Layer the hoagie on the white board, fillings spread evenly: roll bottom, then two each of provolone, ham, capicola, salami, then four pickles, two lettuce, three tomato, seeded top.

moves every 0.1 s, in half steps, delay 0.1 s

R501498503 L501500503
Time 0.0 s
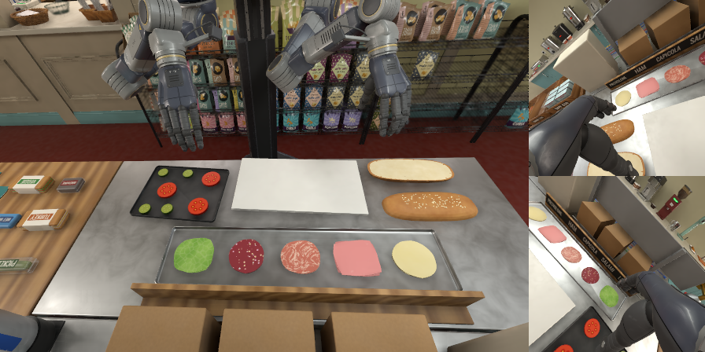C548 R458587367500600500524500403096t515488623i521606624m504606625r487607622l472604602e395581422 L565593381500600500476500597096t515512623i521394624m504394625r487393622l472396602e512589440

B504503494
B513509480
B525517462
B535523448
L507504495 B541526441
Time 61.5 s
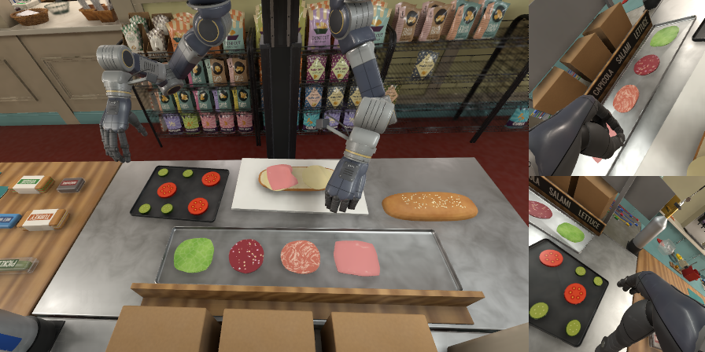C548 R399616388500600500489500401096t515488623i521606624m504606625r487607622l472604602e400610477 L541633341500600501547500588000t515459623i517448624m506456572r490460564l479461558e588618423

L546510432498462499500t500502501i500498501m500500501r500500501l500500501
L541522441498462499500
L533532455498464499500e494492487
L519534474498470499500
L509530489498476499500
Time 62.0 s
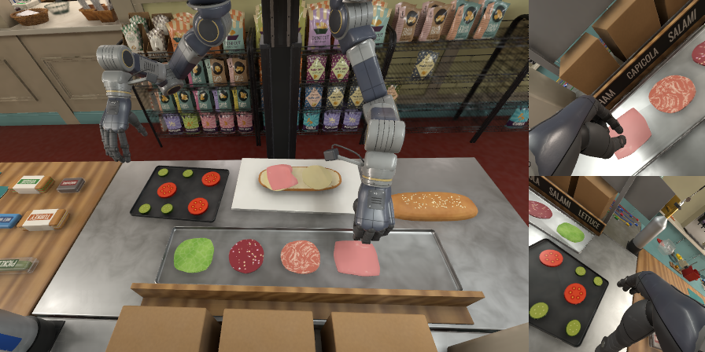C548 R399616388500600500489500401096t515488623i521606624m504606625r487607622l472604602e400610477 L553638323500600500510499599000t515462625i516444626m506456574r490460566l479461560e586614416

L504520498497486501500
hold
L501500503500500500500
hold
Lt499509500
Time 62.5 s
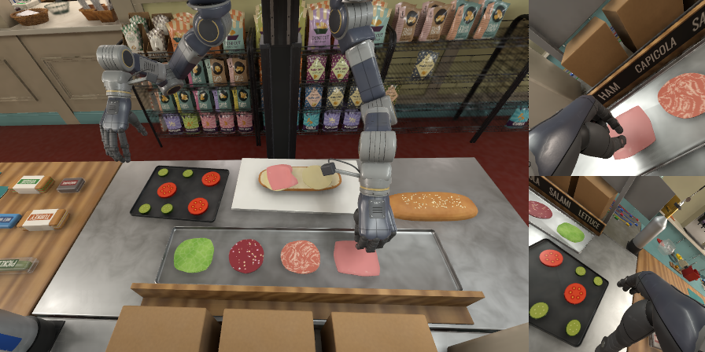C548 R399616388500600500489500401096t515488623i521606624m504606625r487607622l472604602e400610477 L554642322500600500501500600000t515462625i516444626m506456574r490460566l479461560e585615417

Lt499516500
Lt498518500
Lt497520500
Lt498514499
hold
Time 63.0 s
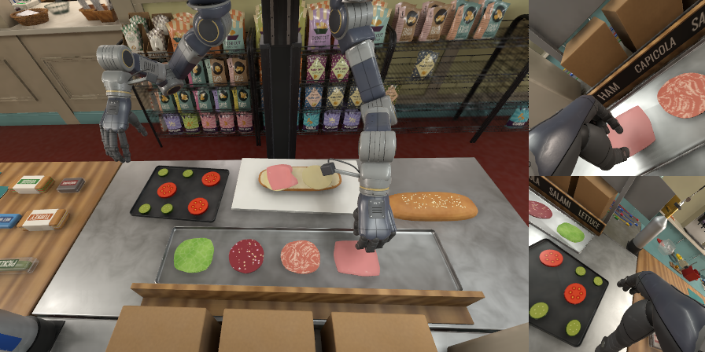C548 R399616388500600500489500401096t515488623i521606624m504606625r487607622l472604602e400610477 L554642322500600500502500600019t512484625i516444626m506456574r490460566l479461560e585615417

hold
hold
hold
hold
L501512503
L502526504
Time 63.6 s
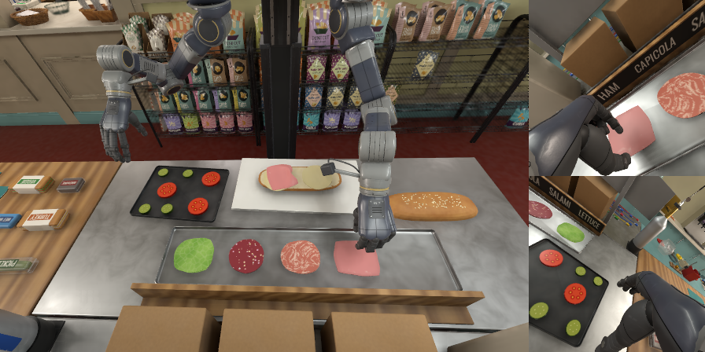C548 R399616388500600500489500401096t515488623i521606624m504606625r487607622l472604602e400610477 L554643322500600500502500600024t512490624i516444626m506456574r490460566l479461560e585615417

L502534504497500501500
L501534503
L501526503497500501500
L502516501
hold
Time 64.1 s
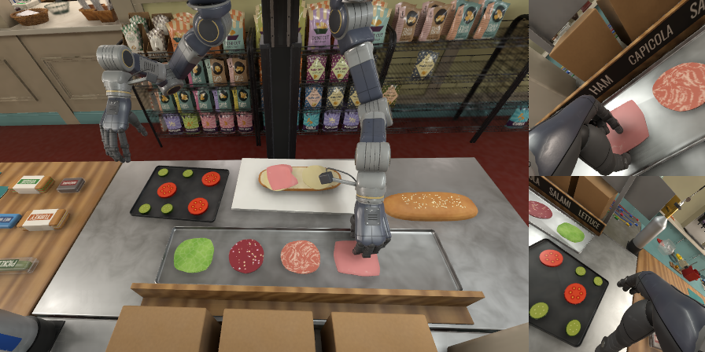C548 R399616388500600500489500401096t515488623i521606624m504606625r487607622l472604602e400610477 L554650322500600498501502600024t512490624i517444626m506456574r490460566l479461560e584618420

hold
hold
Lt502483501
hold
hold
L501504503t502487499
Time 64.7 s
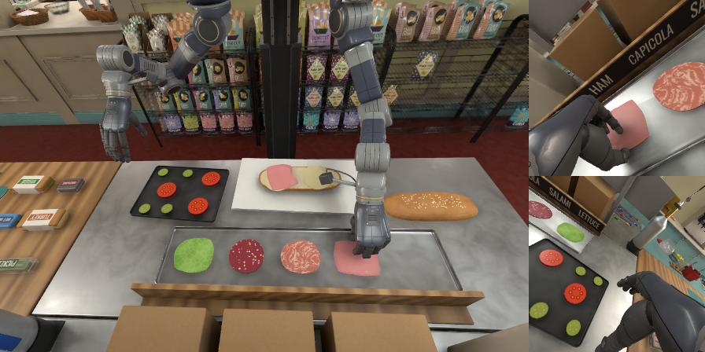C548 R399616388500600500489500401096t515488623i521606624m504606625r487607622l472604602e400610477 L554650322500600498502502600014t513479625i517445626m506456574r490460566l479461560e584618420

Lt503486498
Lt503486497
Lt501498499
Lt499506501
Lt498509502
